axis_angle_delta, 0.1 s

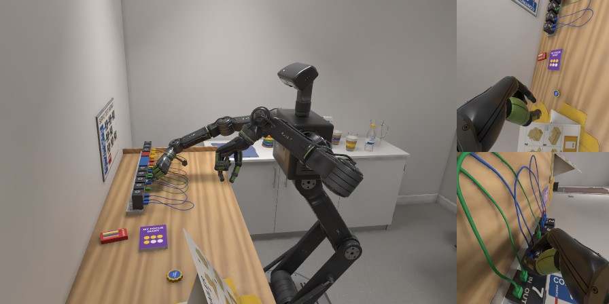R 693 -240 52, 76 14 -63, -18 98 1, 0, tips 20 39 123, 15 61 125, 7 45 63, -10 43 56, -22 41 51. L 373 363 335, 13 42 -90, -88 46 9, 8, tips 16 -30 125, 15 -62 126, 6 -43 74, -10 -40 66, -21 -39 59. Base. Camera 480 1314 781, -11 -93 -35, -99 10 3

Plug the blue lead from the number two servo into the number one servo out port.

right position: 0.7 -0.4 -0.1; rotation: -0.29 -0.41 -0.86 0.8; gripper: 0.0; thumb: -0.1 2.1 -0.9; index: 0.5 -2.6 -1.1; middle: 0.0 0.0 0.0; ring: 0.0 0.0 0.0; little: 0.0 0.0 0.0
left position: 0.1 0.0 0.0; rotation: 0.04 1.00 -0.01 0.1; gripper: 0.8; thumb: 0.0 0.0 0.0; index: 0.1 0.0 0.0; middle: 0.0 0.0 -0.1; ring: 0.0 0.0 0.0; little: 0.0 0.0 0.0
base: 0.0 0.0 0.0
